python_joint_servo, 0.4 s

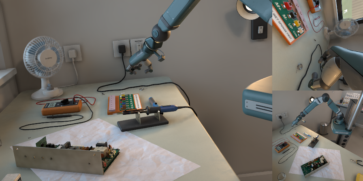R joints -11 39 93 2 -49, 727 111 76, 37 -39 -84, 67 74 -4, 21, tips 17 21 107, 17 72 108, 6 43 74. Torso joints 491. Base. Camera -450 986 417, 78 -56 -27, -60 -80 -9
arm.servo_j([-0.187, 0.684, 1.619, 0.041, -0.848])
arm.gripper.move(0.021)
arm.move_thumb(0.017, 0.021, 0.107)
arm.move_index(0.017, 0.072, 0.108)
arm.move_middle(0.006, 0.043, 0.074)
torso.move(0.491)
base.move(0.000, 0.000, 0.000)

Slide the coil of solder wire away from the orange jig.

arm.servo_j([-0.171, 0.716, 1.590, 0.049, -0.562])
arm.gripper.move(0.020)
arm.move_thumb(0.017, 0.022, 0.107)
arm.move_index(0.017, 0.071, 0.108)
